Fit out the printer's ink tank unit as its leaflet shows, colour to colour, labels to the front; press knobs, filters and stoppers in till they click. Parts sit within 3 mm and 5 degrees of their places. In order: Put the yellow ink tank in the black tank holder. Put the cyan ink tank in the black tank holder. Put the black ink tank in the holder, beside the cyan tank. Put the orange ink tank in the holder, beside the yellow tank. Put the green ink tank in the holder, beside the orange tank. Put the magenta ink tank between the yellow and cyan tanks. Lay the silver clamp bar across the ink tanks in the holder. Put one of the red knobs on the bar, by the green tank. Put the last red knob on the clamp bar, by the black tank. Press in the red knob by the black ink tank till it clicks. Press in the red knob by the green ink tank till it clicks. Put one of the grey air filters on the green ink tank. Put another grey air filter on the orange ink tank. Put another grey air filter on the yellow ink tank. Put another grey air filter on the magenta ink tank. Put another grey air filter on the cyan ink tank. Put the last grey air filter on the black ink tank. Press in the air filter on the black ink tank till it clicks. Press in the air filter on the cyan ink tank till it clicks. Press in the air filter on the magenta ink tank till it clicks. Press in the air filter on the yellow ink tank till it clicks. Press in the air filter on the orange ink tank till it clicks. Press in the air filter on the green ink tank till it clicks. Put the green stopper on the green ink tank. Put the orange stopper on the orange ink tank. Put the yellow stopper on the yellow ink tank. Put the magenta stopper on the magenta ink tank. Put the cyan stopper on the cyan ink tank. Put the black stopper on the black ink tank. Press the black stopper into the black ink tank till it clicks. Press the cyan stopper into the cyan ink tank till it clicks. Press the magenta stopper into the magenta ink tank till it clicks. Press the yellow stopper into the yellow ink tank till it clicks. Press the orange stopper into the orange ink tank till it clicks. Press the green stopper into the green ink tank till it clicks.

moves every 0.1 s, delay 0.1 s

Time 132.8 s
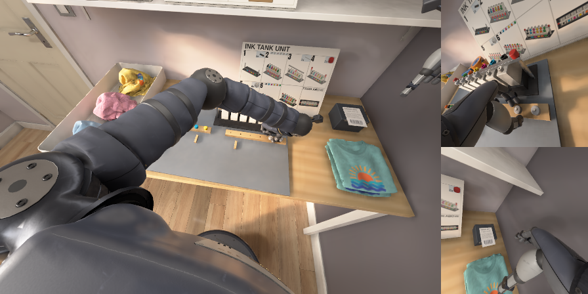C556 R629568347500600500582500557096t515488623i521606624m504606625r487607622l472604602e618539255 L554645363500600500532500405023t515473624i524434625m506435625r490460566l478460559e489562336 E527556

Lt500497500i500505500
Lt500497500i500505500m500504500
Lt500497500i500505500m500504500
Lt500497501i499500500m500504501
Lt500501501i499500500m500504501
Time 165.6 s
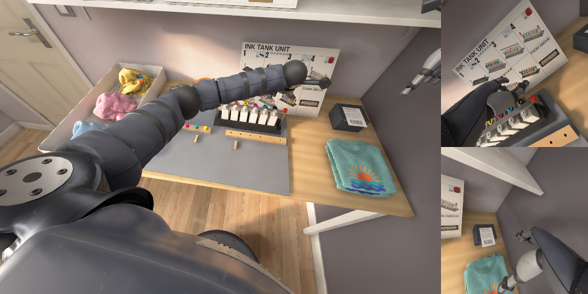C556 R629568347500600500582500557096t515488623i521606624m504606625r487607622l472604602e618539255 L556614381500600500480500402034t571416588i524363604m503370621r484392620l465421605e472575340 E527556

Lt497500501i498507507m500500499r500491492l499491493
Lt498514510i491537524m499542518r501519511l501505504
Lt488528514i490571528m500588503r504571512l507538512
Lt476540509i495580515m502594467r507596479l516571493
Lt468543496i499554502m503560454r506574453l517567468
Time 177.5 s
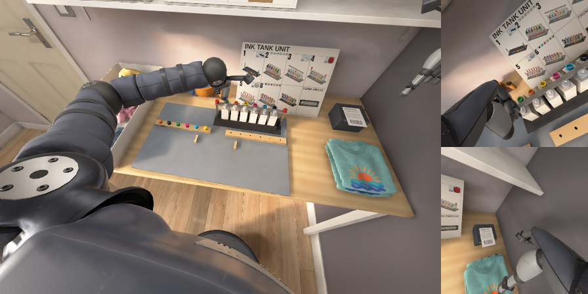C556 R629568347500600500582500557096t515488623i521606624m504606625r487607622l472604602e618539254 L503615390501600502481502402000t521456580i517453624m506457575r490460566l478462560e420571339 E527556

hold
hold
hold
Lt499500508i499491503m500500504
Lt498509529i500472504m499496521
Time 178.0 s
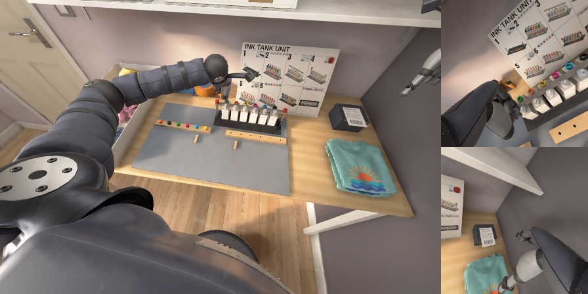C556 R629568347500600500582500557096t515488623i521606624m504606625r487607622l472604602e618539255 L503614390501600500481500402000t521456580i517452625m506457575r490460566l478462560e421571340 E527556

Lt495533543i502456503m498475542
Lt495551534i506455498m500451543l501499500
Lt496546515i506468495m501443528
Lt498528500i505484496m502463509
Lt499512498m501480501
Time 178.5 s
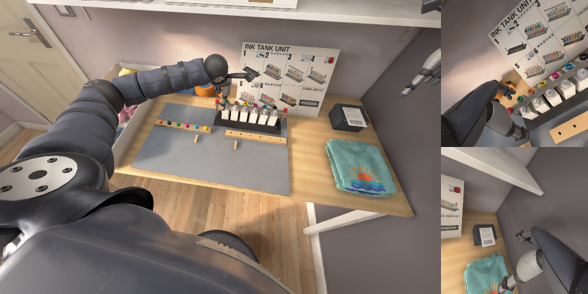C556 R629568347500600500582500557096t515488623i521606624m504606625r487607622l472604602e618539255 L503614390501600500481500402087t515505625i522401626m506405626r490460566l478461560e421571340 E527556

Lt500505499
Lm500496500
hold
L498500500
L494501500e495496499
L488502499t500493501i500506500m500508500
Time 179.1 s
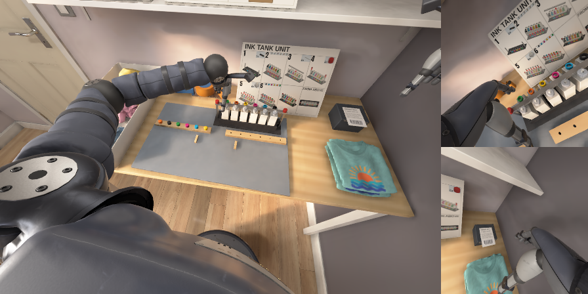C556 R629568347500600500582500557096t515488623i521606624m504606625r487607622l472604602e618539255 L502614390501600500481500402096t515512623i523397625m506394625r490460566l478461560e420570339 E527556

L481502498t500489501i500511500m500512500
L476503498t500488501i500511500m500512500
L473504497t500487500i500510500m500512500
L473505497t500488500i500512500m500512500
L474507497500501501500t500487500i500511500m500512500
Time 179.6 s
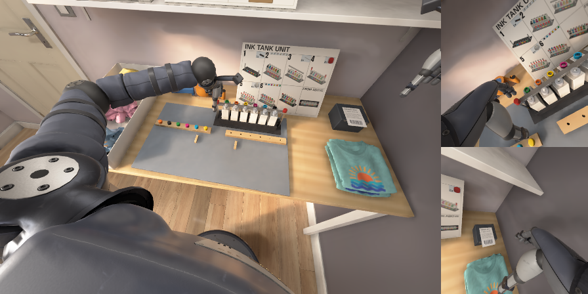C556 R629568347500600500582500557096t515488623i521606624m504606625r487607622l472604602e618539255 L493616389501600500481500402075t515499624i523409626m506407625r490460566l478461560e411569336 E527556

L474509498t500487500i500511500m500512500
L474511497500500500500t500489500i500512500m500512500
L475513497t500490500i500511500m500512500
L476514497t500492500i500506500m500505500
L475514498t500498500i500503500m500504500
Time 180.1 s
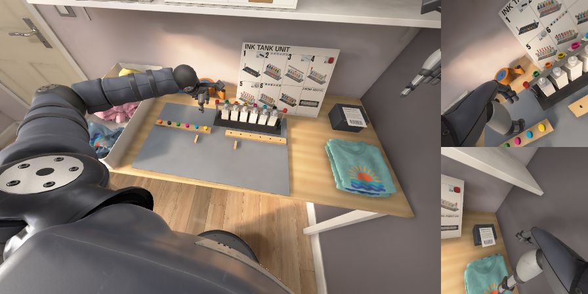C556 R629568347500600500582500557096t515488623i521606624m504606625r487607622l472604602e618539255 L478622388500600500480500402035t515479624i523430626m506428626r490460566l478461560e398567328 E527556

L475513498t500497500m500502500
L475513497t500495499i500504499m500505499r500500499l500500499
L476513497t500498500i500501500m500501500r500499500l501500500
L476514497
L475513498i500498500
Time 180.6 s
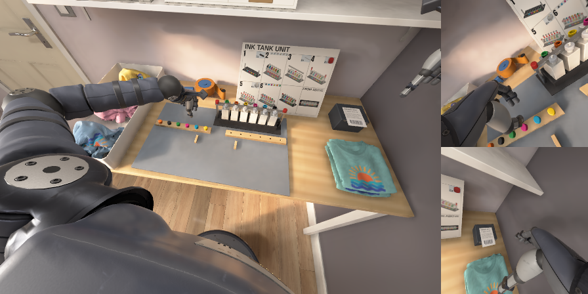C556 R629568347500600500582500557096t515488623i521606624m504606625r487607622l472604602e618539255 L466629387500600500480500402026t515474624i523433625m506432625r490460566l478461559e391565323 E527556

L475514498
L475513498
L477514497500501500500
L478515497
L483516498
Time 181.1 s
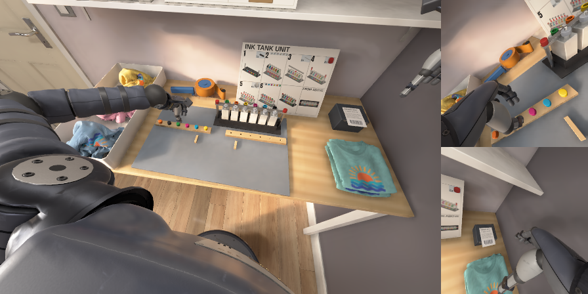C556 R629568347500600500582500557096t515488623i521606624m504606625r487607622l472604602e618539255 L453636386500600500480500402029t515475624i523431625m506431625r490459566l479461560e385561317 E527556

L490517499
L495516500
L498512499
L500507500
hold
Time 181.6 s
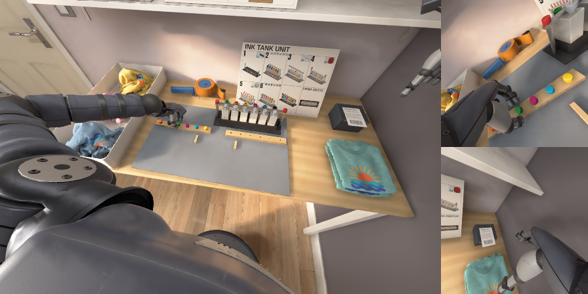C556 R629568347500600500582500557096t515488623i521606624m504606625r487607622l472604602e618539254 L447644385500600500479500402029t515475624i523431625m506431625r490459566l479461560e384562315 E527556

L500501499
hold
L500500500
Lt500495500i500504500m500505500
hold
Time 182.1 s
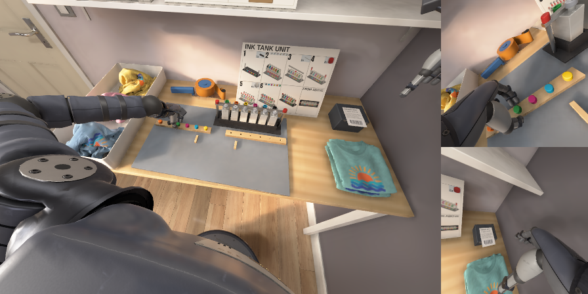C556 R629568347500600500582500557096t515488623i521606624m504606625r487607622l472604602e618539255 L447645385500600500479500402029t515475624i523431625m506431625r490459566l479461560e385562316 E527556

Lt500495500i500504500m500506500
Lt500495500i500504500m500506500
Lt500496500i500504500m500501500
Lt500496500i500504500m500500499
Lt500501500i500504500
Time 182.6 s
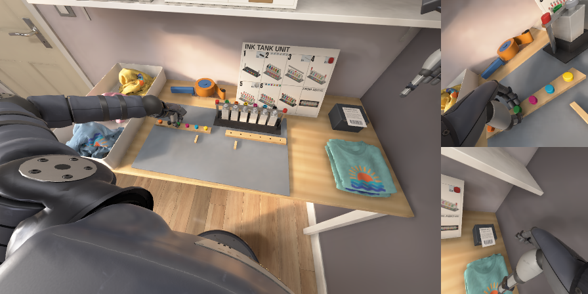C556 R629568347500600500582500557096t515488623i521606624m504606625r487607622l472604602e618539255 L447645385500600500479500402016t515468625i523438625m506436626r490459566l479461560e385562316 E527556

Lt500499499i501500500m500502499
Lt500494498i500502499m500505499r500500499l500500499
Lt500491498i499503499m500505499r500500497l500500497
Li499503499
Li499504499r500500497
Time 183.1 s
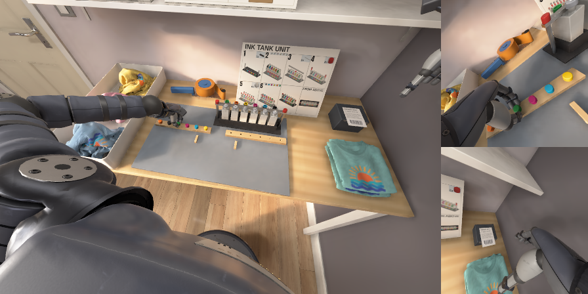C555 R629568347500600500582500557096t515488623i521606624m504606625r487607622l472604602e618539255 L448645385500600500479500402012t515466624i524438625m506439625r490459564l479461558e385562316 E527556

L500499500t501492498i499506499m500504499r500500497l500500498
L500495500t501491497m500505498l501500498
L501488501t501490497i499506498m500506498r500500497l501499498
L505478502t501489497r500500497l501499498
L514470504
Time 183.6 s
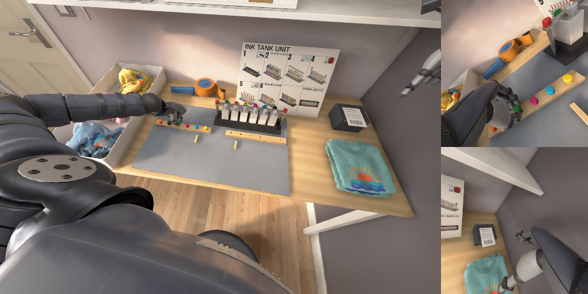C556 R629568347500600500582500557096t515488623i521606624m504606625r487607622l472604602e618539254 L448642385500600500480500402010t515465624i523439625m506440625r490460560l479460555e384561315 E527556

L526466507r500499497l500500498
L538466510e517506519
L548467513l500499498e525509526
L552468515
L553470514r500499499l500499499
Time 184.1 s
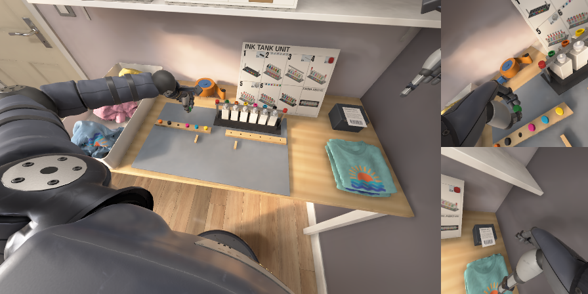C556 R629568347500600500582500557096t515488623i521606624m504606625r487607622l472604602e618539255 L469622391500600500479500402010t515465624i523439625m506440625r490459557l479459552e394564325 E527556

L553471515
L553473515
L553481514r499499499
L551494513e547504522
L543507512
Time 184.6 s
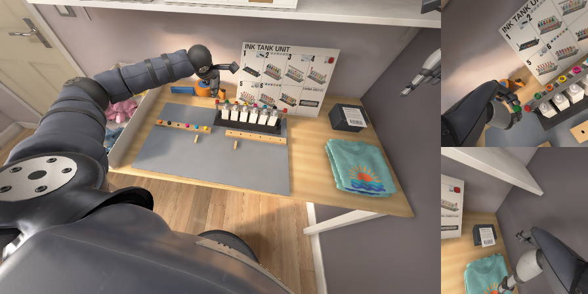C556 R629568347500600500582500557096t515488623i521606624m504606625r487607622l472604602e618539255 L497612398500600499479499402010t515465624i523439625m506440625r490457556l478458551e418568339 E527556

L530516509
L516519504
L506514501
L501507500
hold
